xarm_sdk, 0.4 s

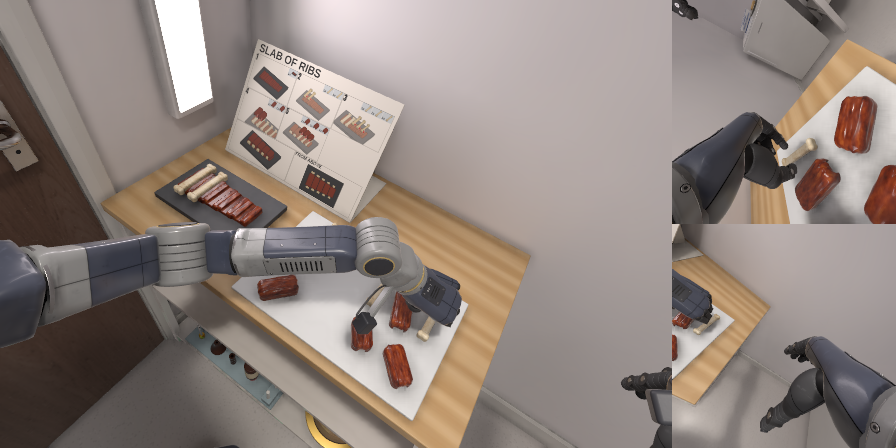R 445 -391 261, 0 0 -100, 100 0 0, 96, tips 15 -12 123, 21 106 124, 4 106 125, -13 107 122, -28 104 102. L 561 -150 71, 40 2 -92, -11 99 -3, 13, tips 15 -27 125, 15 -67 126, 6 -43 74, -10 -41 66, -21 -39 59. Base. Camera 155 -128 669, 59 29 -75, 56 -82 12
right.set_servo_cartesian([445.4, -390.5, 261.4, -179.9, -0.2, 90.0])
right.set_gripper_position(850)
right.move_thumb(14.9, -12.0, 123.1)
right.move_index(21.1, 105.6, 124.2)
right.move_middle(4.0, 106.3, 125.3)
right.move_ring(-12.5, 106.7, 121.6)
right.move_little(-28.1, 104.4, 102.2)
left.set_servo_cartesian([561.1, -150.1, 70.5, -178.2, 23.4, -173.0])
left.set_gripper_position(119)
left.move_thumb(15.1, -26.7, 124.8)
left.move_index(15.4, -67.0, 125.6)
left.move_middle(5.9, -43.1, 73.8)
left.move_ring(-9.8, -40.6, 65.7)
left.move_little(-21.4, -38.6, 59.2)
base.move(0.0, 0.0, 0.0)

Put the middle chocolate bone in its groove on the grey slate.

left.set_servo_cartesian([561.9, -164.0, 59.9, -178.2, 25.0, -178.8])
left.set_gripper_position(114)
left.move_thumb(15.3, -26.1, 125.0)
left.move_index(15.2, -66.6, 125.5)
left.move_middle(5.7, -43.4, 73.9)
left.move_ring(-9.8, -40.5, 65.4)
left.move_little(-21.2, -38.6, 59.3)
base.move(0.0, 0.2, 0.0)
